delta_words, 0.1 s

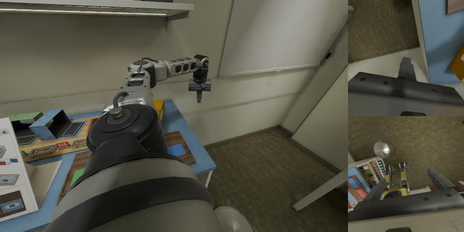R 352 46 -204, 0 100 0, 31 0 -95, 110. L 143 332 619, 11 99 10, -98 8 20, 0. Base. Head 72 35. Camera 474, 0 58 81, 100 0 0

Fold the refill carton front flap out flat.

R right 0 L left 46 up 1 near 3 tipnear 5 ccw 14 tipright 1 B500500500
